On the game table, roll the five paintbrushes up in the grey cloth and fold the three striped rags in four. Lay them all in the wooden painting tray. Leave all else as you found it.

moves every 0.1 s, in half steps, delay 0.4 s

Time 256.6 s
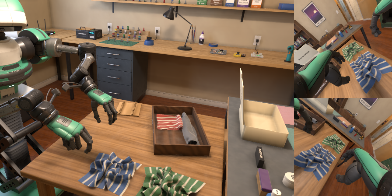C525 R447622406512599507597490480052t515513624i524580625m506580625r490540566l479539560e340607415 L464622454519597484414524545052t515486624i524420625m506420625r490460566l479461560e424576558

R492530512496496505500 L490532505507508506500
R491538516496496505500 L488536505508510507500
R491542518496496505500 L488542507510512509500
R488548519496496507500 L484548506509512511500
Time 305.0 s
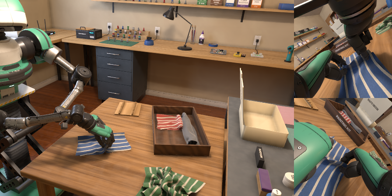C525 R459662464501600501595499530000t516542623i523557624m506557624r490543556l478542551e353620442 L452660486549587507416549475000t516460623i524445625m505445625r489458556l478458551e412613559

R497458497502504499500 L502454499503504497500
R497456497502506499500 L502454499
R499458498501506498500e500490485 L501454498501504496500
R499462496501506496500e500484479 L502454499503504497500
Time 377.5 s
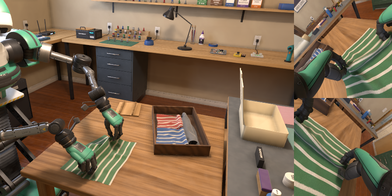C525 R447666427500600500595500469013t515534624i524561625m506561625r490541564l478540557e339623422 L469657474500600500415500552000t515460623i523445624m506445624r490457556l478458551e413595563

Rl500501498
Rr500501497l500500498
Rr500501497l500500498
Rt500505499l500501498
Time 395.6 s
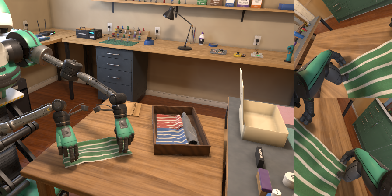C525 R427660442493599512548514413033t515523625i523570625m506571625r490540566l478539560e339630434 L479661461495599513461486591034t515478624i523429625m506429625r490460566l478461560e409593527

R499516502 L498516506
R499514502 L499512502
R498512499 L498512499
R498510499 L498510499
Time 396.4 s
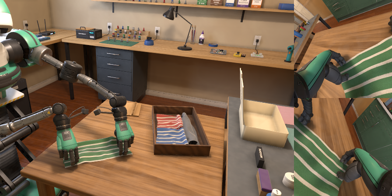C525 R427665443493599512548514413033t515523625i523570625m506571625r490540566l478539560e338631435 L479665462495599513460486591034t515478624i523429625m506429625r490460566l478461560e408594527

hold
R498502506 L499502504
R497502510i500502501 L497502510m500499500
R496502515 L497502512
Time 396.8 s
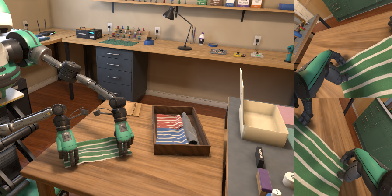C525 R427665442493599512548514413033t515523625i523570625m506571625r490540566l478539560e338631435 L478666462495599512461487591033t515478624i523429625m506429625r490460566l478461560e408594525

R496502515 L496502513i501499500
R494504515 L496502513501500502500
R494504515 L496502513
R494504515 L497502512
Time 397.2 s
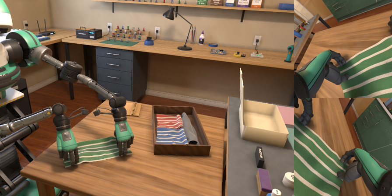C525 R427665443493599512548513413033t515523625i524571625m506571625r490540566l478539560e338631435 L478666463495599513460487591034t515478624i523429625m506429625r490460566l478461560e408595528

R494504513i501499500 L497502510
L498504508
Li500501501m500500501
Li499501501
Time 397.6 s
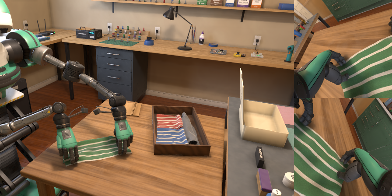C525 R426665446494599512548513413034t515523625i524572626m506571625r490540566l478539560e337631437 L477666465495599513461486591034t515478624i524428625m506429625r490460566l478461560e410596533

Ri499499499
Rt500499500i499500499m500501500 L499502502t500501500i499499500m500499500
R499496502 L499496502500500500500
R500486500500498500500i500501500 L499488502498498499500
R502476501498498499500 L499478502
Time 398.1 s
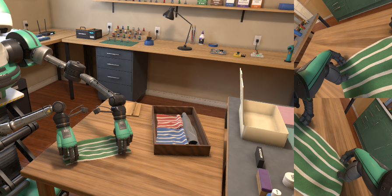C525 R426665448494599512548513413034t515523625i525571626m506571625r490540566l478539560e337632437 L477666466495599513461486591034t515478624i524429626m506429625r490460566l478461560e410597536

R501470498496496499500 L498470501496496499500i501500499
R502468494497492497500e503490482 L494466505495488496500e512488545
R506472487497488497500 L490470512495482496500
R508476481497486497500 L487474515497478497500
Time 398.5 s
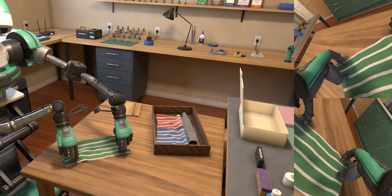C525 R426664448493599512549513414035t515522625i524571625m506572625r490540566l478539560e337632437 L477664466495599512460487591036t514479624i523428626m506428626r490460566l478461560e411597538

R508480479497484497500 L487478517497474497500
R512480474497480497500 L487478515495474496500
R512478472497476497500e497486462 L487482515494476498500
R514478467497474495500e497478447 L490488512498482499500
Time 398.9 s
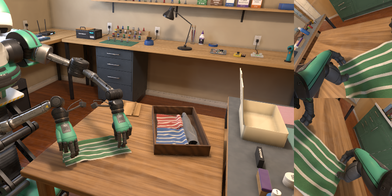C525 R427658446494599509555510417035t515522625i524571625m506572625r490540566l478539560e338630434 L476658468496600508451491587035t514479624i524428625m506428626r490460566l478461560e413595547

R515476463495472494500e492478448 L493492508500488500500
R516476461495470494500 L494492507498488499500
R516478465497472497500 L491490510498482499500
R515482471499476498500 L485486514497476497500
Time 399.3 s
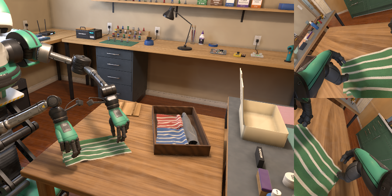C525 R429653440495600505567507426035t515522625i524571625m506572625r490540566l478539560e338628428 L473654471497600504436495577036t514479624i524428625m506428626r490460566l478461560e414594557

R516484475499478498500 L481484515497472497500
R517488478499478498500 L478486517497468497500
R519490478499478498500 L477488514499466498500
R521494479499478498500 L474492511499468498500
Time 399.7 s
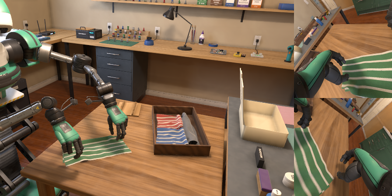C525 R433649433497600502581503441035t515522625i524571625m506572625r490540566l478539560e336624419 L472652472498600503428496569036t514479624i524428625m506428626r490460566l478461560e413594561

R522494481499478498500 L472494509498468499500
R526494483499478498500 L471498506500468500500e500500500
R528496483501476498500 L470500504500468500500e502500494
R535498481501472498500 L470500504500470500500
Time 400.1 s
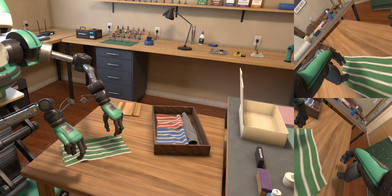C525 R437646428499600500589501455035t515522625i524571625m506572625r490540566l478539560e336622416 L467649476500600501414500551036t514479624i524428625m506428626r490460566l478461560e413594566

R539500480501470498500 L470502502500474500500
R541498481501468498500 L472502502502474501500
R540500483501468498500 L472502502502474501500
R539500482501470498500 L472502502500474500500
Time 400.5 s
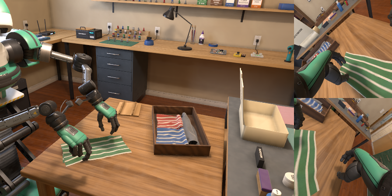C525 R442646424500600500596500471035t515522625i524571625m506572625r490540566l478539560e338619414 L461649477501600499405501530036t514479624i524428625m506428626r490460566l478461560e413594567

R534500483498474499500 L472502502500474500500
R529500488498476499500 L472504502500474500500
R526500491501478498500 L473504500500474500500
R523502494501480498500 L475506501502474501500
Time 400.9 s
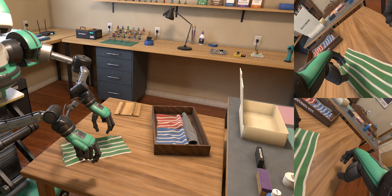C525 R450646421500600500600500491035t515522625i524571625m506572625r490540566l478539560e343614414 L456649477501600500401501513036t514479624i524428625m506428626r490460566l478461560e412596564

R521504498500482500500 L477506500502476501500
R520506504500484500500 L480508498500480500500e499504481
R517506507500484500500 L484510499500482500500
R514508510498486499500 L485512500500482500500
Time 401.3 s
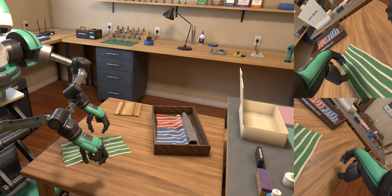C525 R457646418500600501599500511035t515522625i524571625m506572625r490540566l478539560e349608416 L450650478501600499400501492036t514479624i524428625m506428626r490460566l478461560e412598561

R513510512498486499500 L486516498502484501500
R513512514500486500500 L488514497500486500500
R510510515500488500500 L492514498500488500500
R508508515501492498500 L494512498500490500500
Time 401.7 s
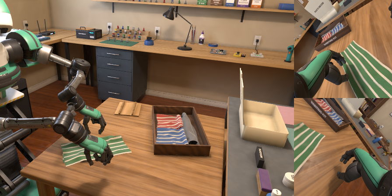C525 R461647418500600501598500522035t515522625i524571625m506572625r490540566l478539560e355603420 L446652477501600500402501479036t514479624i524428625m506428626r490460566l478461560e412600557

R505506510501494498500 L494508498500494500500
R503504505500496500500 L496504499
hold
hold
